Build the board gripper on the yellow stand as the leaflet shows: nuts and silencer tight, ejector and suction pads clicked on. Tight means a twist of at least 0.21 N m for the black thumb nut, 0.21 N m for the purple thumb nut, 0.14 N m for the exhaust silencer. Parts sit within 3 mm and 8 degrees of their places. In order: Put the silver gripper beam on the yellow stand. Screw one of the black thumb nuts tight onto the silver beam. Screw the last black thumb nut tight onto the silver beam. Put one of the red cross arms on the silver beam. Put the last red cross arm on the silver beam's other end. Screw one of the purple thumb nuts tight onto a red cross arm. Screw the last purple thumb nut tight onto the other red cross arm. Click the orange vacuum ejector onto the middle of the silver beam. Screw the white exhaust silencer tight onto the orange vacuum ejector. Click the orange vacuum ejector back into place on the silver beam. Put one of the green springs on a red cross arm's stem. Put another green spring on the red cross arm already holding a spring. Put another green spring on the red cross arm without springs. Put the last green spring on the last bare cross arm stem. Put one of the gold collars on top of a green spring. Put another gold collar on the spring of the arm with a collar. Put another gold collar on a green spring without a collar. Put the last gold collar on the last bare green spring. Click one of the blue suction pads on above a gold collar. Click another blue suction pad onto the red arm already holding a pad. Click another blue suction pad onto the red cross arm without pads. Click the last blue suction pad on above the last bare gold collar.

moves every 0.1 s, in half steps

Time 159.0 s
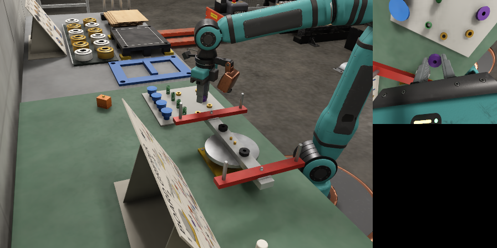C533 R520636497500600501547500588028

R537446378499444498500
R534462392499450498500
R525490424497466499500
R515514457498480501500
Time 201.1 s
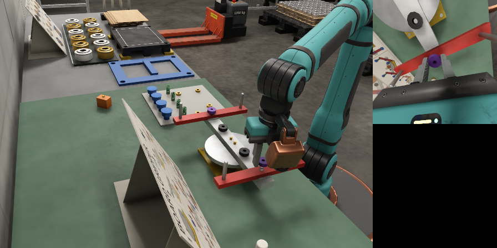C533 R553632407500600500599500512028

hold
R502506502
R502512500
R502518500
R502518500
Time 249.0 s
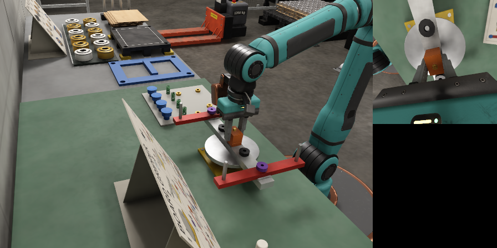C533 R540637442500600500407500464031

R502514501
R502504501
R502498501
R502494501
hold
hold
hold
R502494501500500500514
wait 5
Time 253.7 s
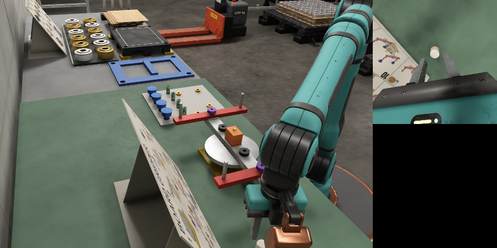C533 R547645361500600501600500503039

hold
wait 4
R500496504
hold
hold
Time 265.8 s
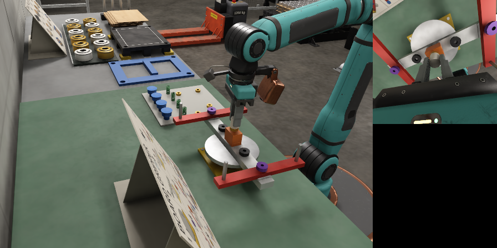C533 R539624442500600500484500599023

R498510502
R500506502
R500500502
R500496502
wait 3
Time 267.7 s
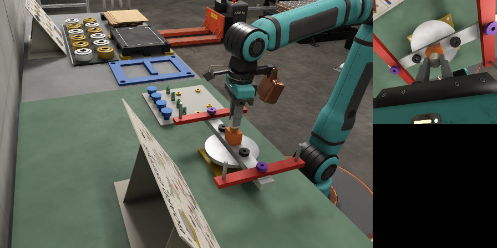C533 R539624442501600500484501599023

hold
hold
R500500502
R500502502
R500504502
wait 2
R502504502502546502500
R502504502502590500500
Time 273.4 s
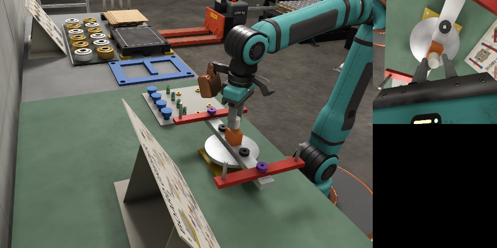C533 R539625443500600500446500416033

R503500501500352500500
R502498501498352501500
R502498502498352500500
R502498502500352500500
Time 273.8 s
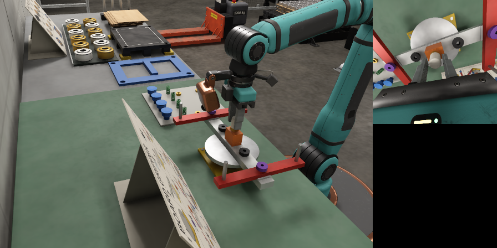C533 R539626443500600500535500406033

R502498501500352500500
R502498501500354500500
R501498501500354500500
R501498502500354500500
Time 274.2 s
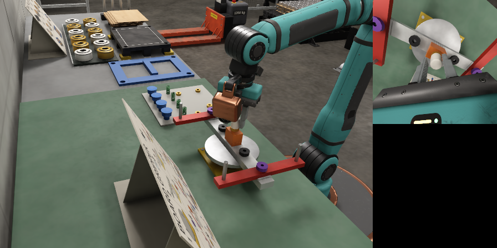C533 R539626443500600500592500462033

R503498501500352500500
R502498500500352500500
R502498500500352500500
R500498500500352500500
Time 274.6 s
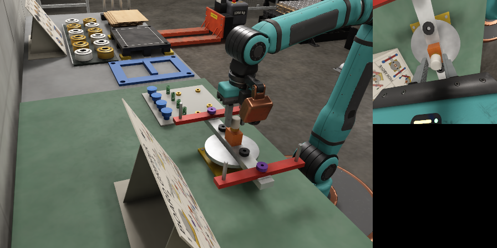C533 R539626443499600500591500542033

R502498501501352498500
R502498501501352498500
R501498501500352500500
R501498502500354500500
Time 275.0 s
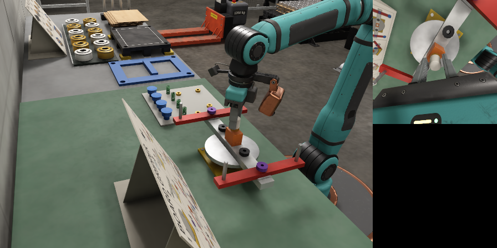C533 R539626443500600500541500591033

R503498501500378500500
R502498500500422500500
R502498500500462500500
hold
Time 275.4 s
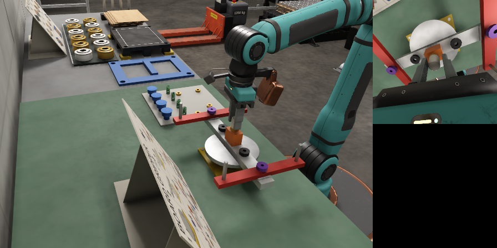C533 R539626443500600500478500598033

R502498500500496500484
hold
hold
hold
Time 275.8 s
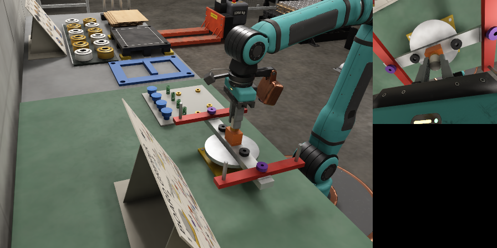C533 R539626443500600500476500597023

R501498502500524500500
R501498502500568500500
R502498502500610500500
R502498500500634500500
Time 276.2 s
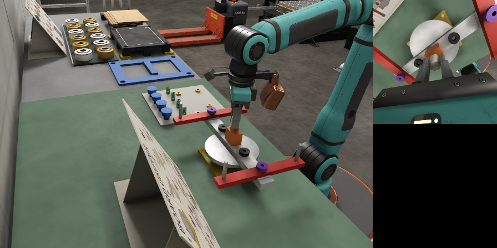C533 R539626443500600500514500599023

R500498500500644500500
R500498500500646500500
R500498500500648500500
R501498502500648503500
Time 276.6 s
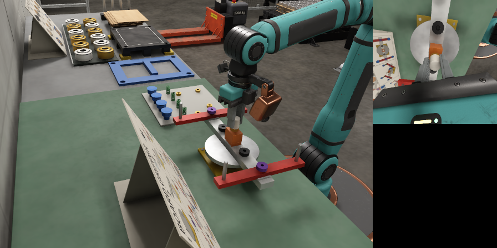C533 R539626443501600501582499558023

R500498500500648503500
R500498500500648504500
R500498500499648504500
R500498500500648504500
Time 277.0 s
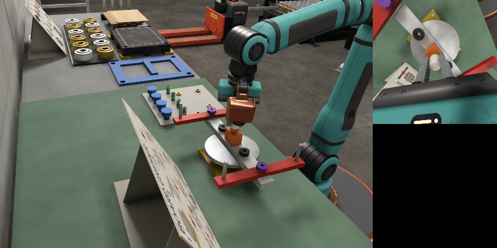C533 R539626443501600501598499479023

R498498500498646504500
R498498501499646504500
R498498501500648504500
R498498501501648504500
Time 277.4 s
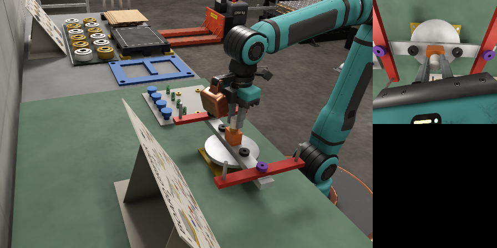C533 R539626443502600500551499414023

R499498502502648504500
R499498502501648503500
R500498502501648502500
R500500502502648502500
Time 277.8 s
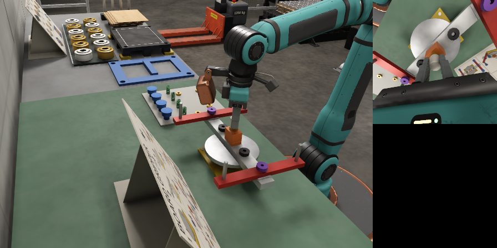C533 R539626443501600500472500404023

R500500502502648502500
R498498501501648502500
R498498501501648502500
R499498501501648501500
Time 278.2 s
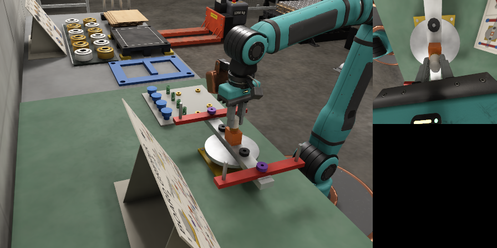C533 R539626443501600500411501455023

R499500502501646503500
R499500502501646503500
R500500502502648502500
R498500500500648502500
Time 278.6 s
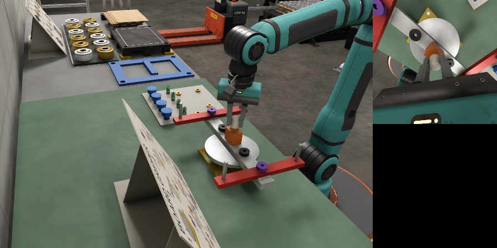C533 R539626443501600500406501535023

R498500500501624504500
R498498501500580504500
hold
hold
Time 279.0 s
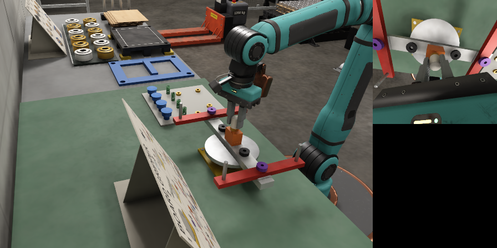C533 R539626442501600500431501572023

hold
hold
R500498503500500503510
hold
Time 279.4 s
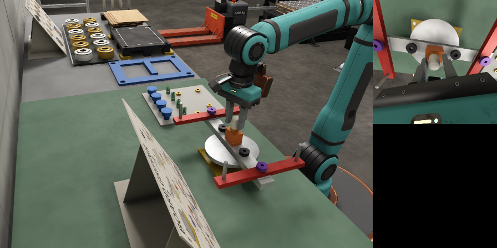C533 R539626443501600500431501573033

hold
hold
R501498501500492500500
R500498500500454500500
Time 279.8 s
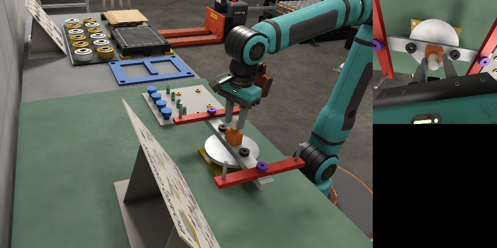C533 R539626443500600500430500571033

R500498500500410500500
R503498500500374500500
R503498500500360500500
R503498501500354500500
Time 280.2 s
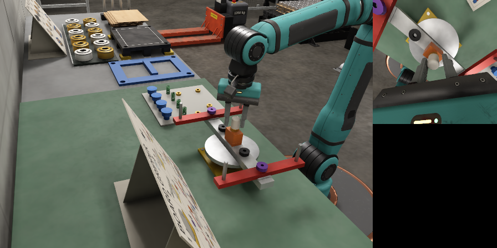C533 R539626443500600500401500513033

R502498501500354502500
R502498500500352502500
R502498500500352502500
R502498501500352500500
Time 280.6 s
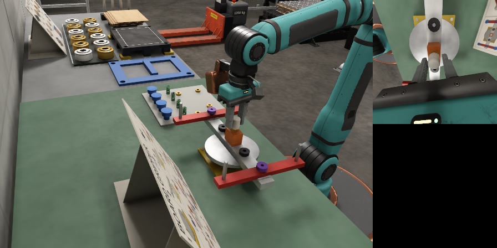C533 R539626443500600500423500436033

R502498501500352500500
R501498501500352500500
R501498502500352500500
R501498502500352500500
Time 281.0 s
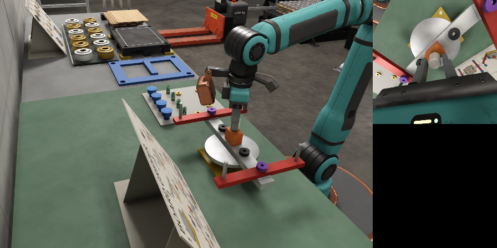C533 R539626443500600500485500401033

R502498502498354500500
R502498500498354500500
R502498501498354499500
R502498501500352500500
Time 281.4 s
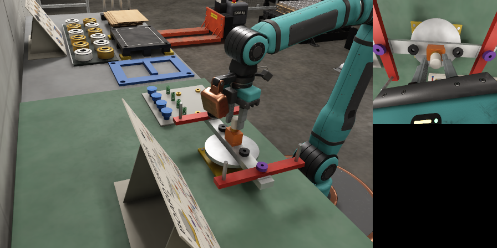C533 R539626443500600500569500428033

R502498501500352500500
R501498502500352500500
R501498502500352500500
R501498502500352500500
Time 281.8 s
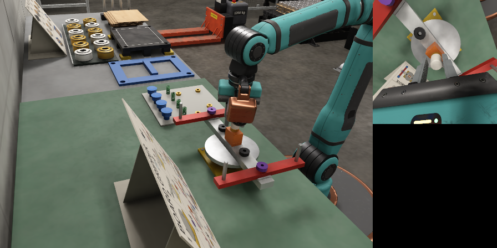C533 R539626443500600500600500492033

R502498500500352500500
R502498500500352500500
R502498501500354500500
R502498501500354500500
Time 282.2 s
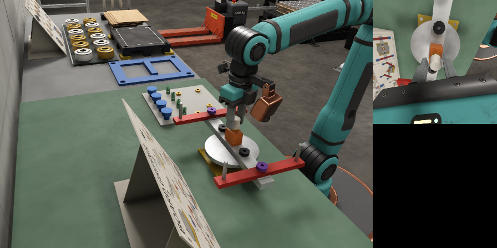C533 R539626443500600500567500575033

R501498501500354500500
R501498502500352500500
R500498500502360499500
R502498500502398500500
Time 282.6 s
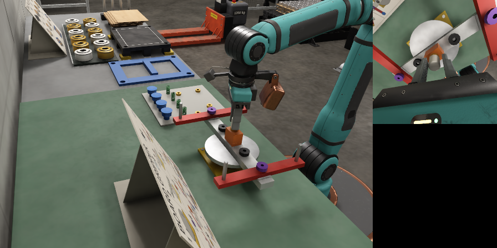C533 R539626443500600500502500600033

R502498500500442500500
R502496500500476500500
R502496502500492500484
hold
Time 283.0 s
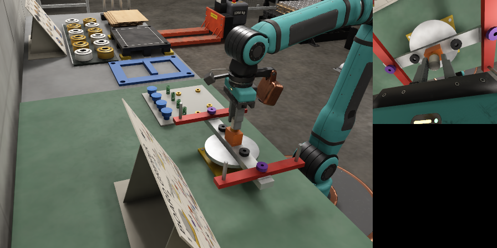C533 R539626443500600500476500597024

hold
hold
R502498500500508500500
R502498500500546500500
R502498500500590500500
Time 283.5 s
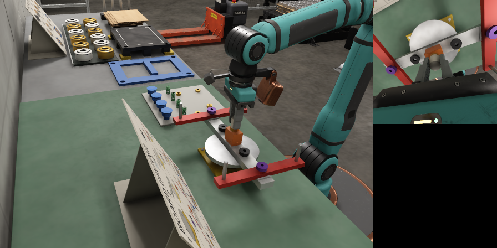C533 R539626443500600500482500598024

R502498502500624500500
R502498502500640500500
R500498502500646500500
R500498500498648501500
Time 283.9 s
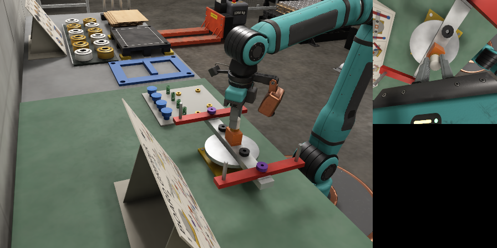C533 R539626443501600500552499586023

R500498500499648503500
R500498500500648503500
R500498500500648503500
R500498500499648502500
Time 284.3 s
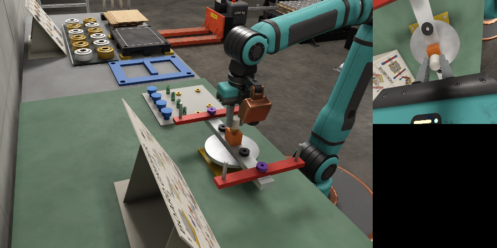C533 R539626443501600501595499530023

R500498500499648504500
R500500500498648504500
R500500500499648504500
R498500501500648504500
